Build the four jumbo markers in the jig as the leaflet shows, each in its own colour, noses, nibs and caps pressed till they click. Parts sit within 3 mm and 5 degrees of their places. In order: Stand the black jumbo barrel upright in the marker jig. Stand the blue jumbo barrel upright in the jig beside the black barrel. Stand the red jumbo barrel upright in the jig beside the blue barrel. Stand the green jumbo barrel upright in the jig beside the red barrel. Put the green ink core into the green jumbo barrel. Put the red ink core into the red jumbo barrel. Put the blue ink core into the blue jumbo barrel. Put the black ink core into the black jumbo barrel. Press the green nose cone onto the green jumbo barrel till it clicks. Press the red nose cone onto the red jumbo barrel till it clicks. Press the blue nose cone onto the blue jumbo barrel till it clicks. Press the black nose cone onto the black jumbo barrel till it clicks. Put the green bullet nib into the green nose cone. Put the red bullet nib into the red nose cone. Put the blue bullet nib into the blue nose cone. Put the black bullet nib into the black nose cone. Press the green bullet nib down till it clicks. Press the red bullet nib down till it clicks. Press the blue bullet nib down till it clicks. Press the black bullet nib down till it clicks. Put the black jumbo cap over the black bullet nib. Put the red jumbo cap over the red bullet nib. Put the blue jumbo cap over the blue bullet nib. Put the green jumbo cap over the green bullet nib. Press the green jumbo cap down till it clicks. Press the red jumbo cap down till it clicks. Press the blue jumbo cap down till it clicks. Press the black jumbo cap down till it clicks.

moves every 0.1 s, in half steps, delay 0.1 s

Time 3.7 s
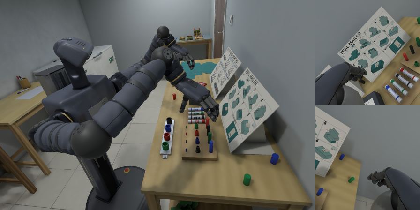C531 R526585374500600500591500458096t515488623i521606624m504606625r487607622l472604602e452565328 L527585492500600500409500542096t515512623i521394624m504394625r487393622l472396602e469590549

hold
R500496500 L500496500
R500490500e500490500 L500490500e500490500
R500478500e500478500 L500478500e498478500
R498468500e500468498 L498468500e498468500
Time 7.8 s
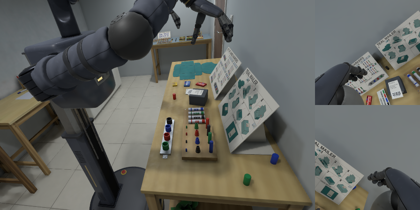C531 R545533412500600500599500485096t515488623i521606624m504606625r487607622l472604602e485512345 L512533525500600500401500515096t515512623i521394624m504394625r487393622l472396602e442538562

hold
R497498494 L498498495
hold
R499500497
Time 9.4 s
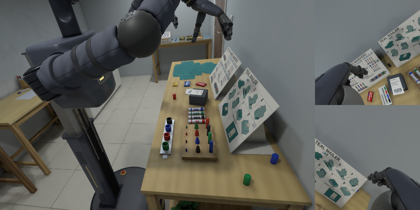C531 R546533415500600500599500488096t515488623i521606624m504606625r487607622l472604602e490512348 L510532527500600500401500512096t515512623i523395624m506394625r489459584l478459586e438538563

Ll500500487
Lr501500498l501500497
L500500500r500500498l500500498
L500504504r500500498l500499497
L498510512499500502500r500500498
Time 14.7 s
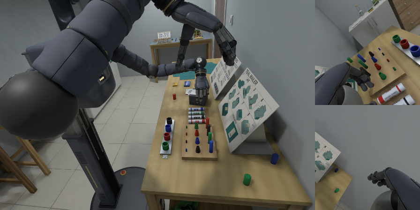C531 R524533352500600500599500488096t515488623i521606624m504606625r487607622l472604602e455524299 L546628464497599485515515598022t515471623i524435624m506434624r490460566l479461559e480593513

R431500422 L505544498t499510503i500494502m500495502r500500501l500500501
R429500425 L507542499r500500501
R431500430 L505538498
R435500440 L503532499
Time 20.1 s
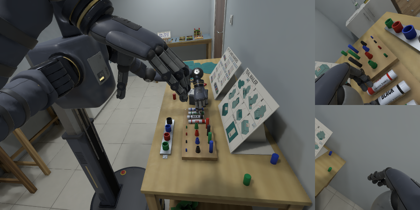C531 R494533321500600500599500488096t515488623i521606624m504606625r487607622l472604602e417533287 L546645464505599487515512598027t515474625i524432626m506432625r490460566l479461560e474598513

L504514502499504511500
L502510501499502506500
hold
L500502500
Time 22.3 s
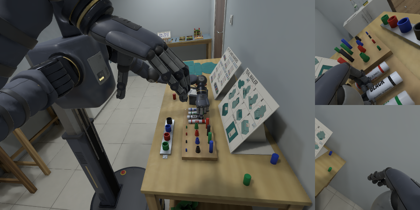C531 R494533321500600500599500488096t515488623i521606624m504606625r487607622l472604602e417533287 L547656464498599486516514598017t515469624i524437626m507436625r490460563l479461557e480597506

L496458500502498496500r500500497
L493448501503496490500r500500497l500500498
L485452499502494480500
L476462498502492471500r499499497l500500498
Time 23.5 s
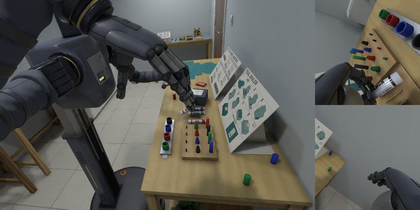C531 R494533321500600500599500488096t515488623i521606624m504606625r487607622l472604602e417533287 L533636463551586496506501600017t515469624i524437626m506437625r490459556l478459552e446604527

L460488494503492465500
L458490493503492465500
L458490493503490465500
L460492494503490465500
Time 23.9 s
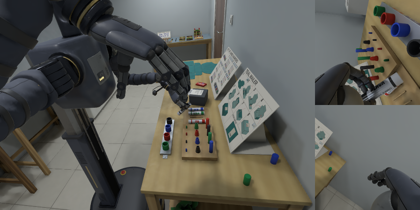C531 R494533321500600500599500488096t515488623i521606624m504606625r487607622l472604602e417533287 L525632461572569502499498600017t514469624i524437625m506437625r490457556l478459551e428606528

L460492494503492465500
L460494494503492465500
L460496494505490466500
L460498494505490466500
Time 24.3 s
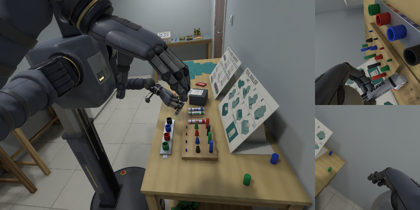C531 R494533321500600500599500488096t515488623i521606624m504606625r487607622l472604602e417533287 L517629460587548509491497600008t515464623i523441624m506440624r490457556l478459551e407607522

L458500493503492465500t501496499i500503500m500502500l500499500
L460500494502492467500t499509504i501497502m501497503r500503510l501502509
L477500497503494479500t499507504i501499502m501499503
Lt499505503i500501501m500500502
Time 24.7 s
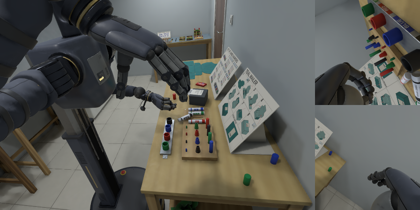C531 R494533321500600500599500488096t515488623i521606624m504606625r487607622l472604602e417533287 L509628459595526516485497599000t516455620i523445624m506444622r490457556l478458551e389604512

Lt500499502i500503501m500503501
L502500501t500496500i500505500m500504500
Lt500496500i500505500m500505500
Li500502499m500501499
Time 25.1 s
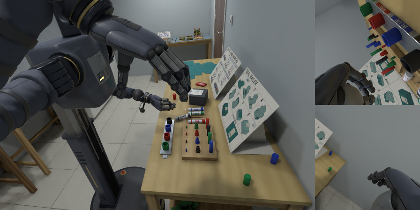C531 R494533321500600500599500488096t515488623i521606624m504606625r487607622l472604602e417533287 L507628459596520518483497598000t515460625i524446626m506445625r490460566l479461560e387604511

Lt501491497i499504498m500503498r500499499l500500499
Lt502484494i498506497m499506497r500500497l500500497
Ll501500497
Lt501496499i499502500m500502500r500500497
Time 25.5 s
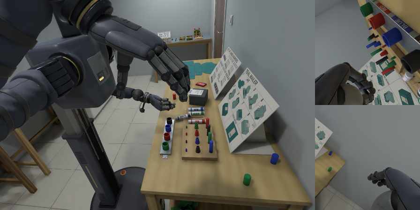C531 R494533321500600500599500488096t515488623i521606624m504606625r487607622l472604602e417533287 L507628459596520518483497598000t515456624i524448625m506447624r490460565l479461559e387604511

Lt501498500m501500500l501500498
Lt500502500i500496501m500501499r500500498
Lt500516503i501481503m499509488r500500499
Lt499535503i498463503m498514471r500500501l500500501
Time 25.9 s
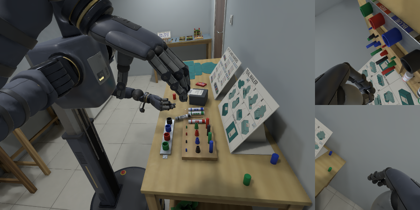C531 R494533321500600500599500488096t515488623i521606624m504606625r487607622l472604602e417533287 L507628459596520518483497598000t515457624i523446626m506448624r491460561l480461556e387604511

Lt499540502i494455499m499509458r500500502
Lt501541497i492466496m501502465l500500503
Lt501527495i493480495r500500502l500500503
Lt501516496r500500502l500500502
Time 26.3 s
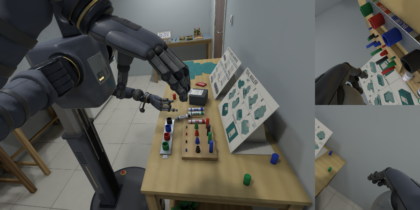C531 R494533321500600500599500488096t515488623i521606624m504606625r487607622l472604602e417533287 L507628459596520518483497598057t515502626i518400626m505459580r491460563l479461558e388604511

Lm500498496
Lm500498497r499500502
hold
hold
hold
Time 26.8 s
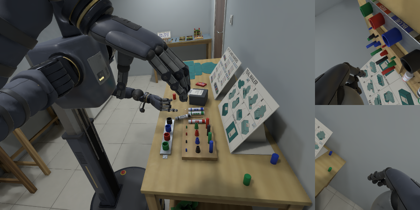C531 R494533321500600500599500488096t515488623i521606624m504606625r487607622l472604602e417533287 L507628459596520518483497598071t515512623i515396624m506457575r490460566l479461559e388604511

L505502503501500503500t500494502i500503501
L512504507500500509500t500484501i500511501
L518504510498500517500t500484501i500512501
L519504511496502525500i500512500
L518504510494502531500t500490500i500511500
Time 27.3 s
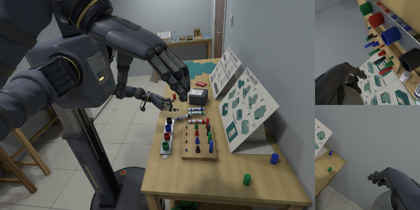C531 R494533321500600500599500488096t515488623i521606624m504606625r487607622l472604602e417533287 L509629460595527517483497598053t515499625i515406626m506457575r490460566l479461559e391605512

L519504508495500534500t500486500i500512500
L519504508497500535500t500486500i500512500
L518504510496502537500t500489500i500511500
L518506510494502536500t500491500i500511500e564510521
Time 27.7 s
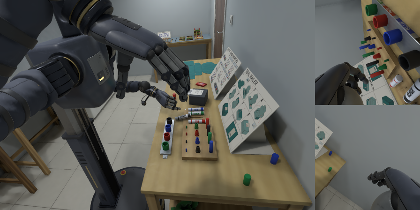C531 R494533321500600500599500488096t515488623i521606624m504606625r487607622l472604602e417533287 L513631462587547516484497599035t515487625i515418626m506457575r490460566l479461559e401607517

L520506509495502534500t500498499i500504499m500500499r500499499e565510515
L520506509497502535500t500501500i500503500r500499500
L520508509496500537500t500501500i500502500
L519508508496500537500t500493499i500509499m500500499r500500499l500500499
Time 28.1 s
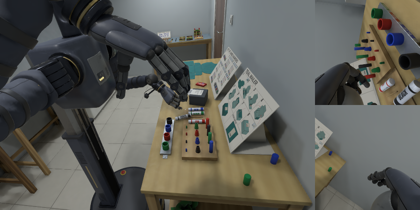C531 R494533321500600500599500488096t515488623i521606624m504606625r487607622l472604602e417533287 L516633464571569512487496599021t515478624i515428625m506457574r490460566l479461559e416609521

L519508508495502534500t500497500i500502500m500500501r500500501l500500501
L519510511495502534500t500496499i500504499m500500501r501500500l500500501
L518510510496502537500t500501501i500497501r500500501l500500501
L519510508496502537500
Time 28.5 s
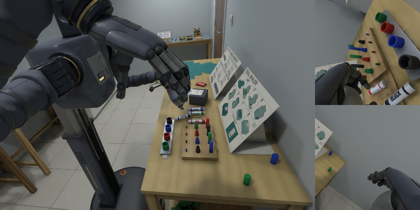C531 R494533321500600500599500488096t515488623i521606624m504606625r487607622l472604602e417533287 L520636466547588508489497599016t515476624i516432625m506457574r490460566l479461560e431609524

L519512508495500534500e558498486
L519514508495500534500
L517514507495502534500
L517514507495502534500
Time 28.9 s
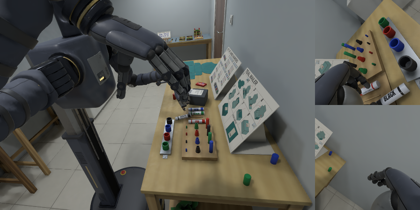C531 R494533321500600500599500488096t515488623i521606624m504606625r487607622l472604602e417533287 L523638467525597505490497599018t515476625i516430626m506457574r490460566l479461560e444608522

L515516506497500535500
L513516505497500535500
L511516504496502532500
L510516503496502528500
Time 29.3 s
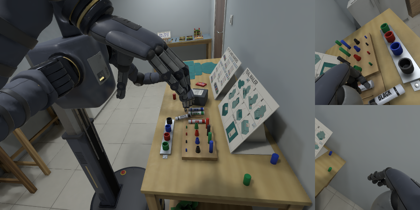C531 R494533321500600500599500488096t515488623i521606624m504606625r487607622l472604602e417533287 L525642469495600501492498600018t515476625i516430626m506457574r490460566l479461560e457606519

L508516502497500521500
L504516502498500512500
L502514501499500506500
L500508500
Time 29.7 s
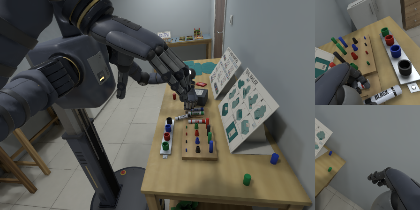C531 R494533321500600500599500488096t515488623i521606624m504606625r487607622l472604602e417533287 L526646469478598499493500600018t515476625i516430626m506457574r490460566l479461560e463604515

L500502500
hold
hold
hold
L499508502
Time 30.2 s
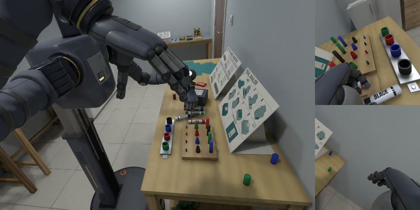C531 R494533321500600500599500488096t515488623i521606624m504606625r487607622l472604602e417533287 L526647469477597499493500600018t515476625i516430626m506457574r490460566l479461560e464604515

L499520502
L498532499
L500538500
L500532500
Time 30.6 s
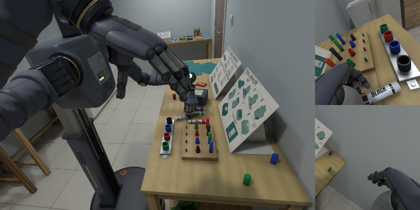C531 R494533321500600500599500488096t515488623i521606624m504606625r487607622l472604602e417533287 L526652469477597498493500600018t515476625i516430626m506457574r490460566l479461560e463605514

L500520500t500494500i499505500
L500510500t500493500i500506500
L500504500i500507500
Lt500494500i501507500
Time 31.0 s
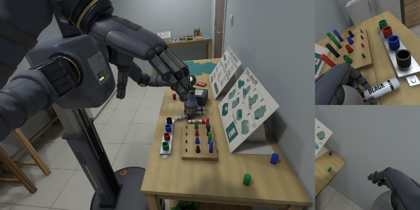C531 R494533321500600500599500488096t515488623i521606624m504606625r487607622l472604602e417533287 L526656469477597499493500600011t515471625i515434626m506457574r490460566l479461560e463605513

Lt500498499i500503499
Lt501492497i501509497m500500499r500500499l500500499
Lt501486495i502515495m500500497r500500497l501500497
L500498500t502482494i503517494
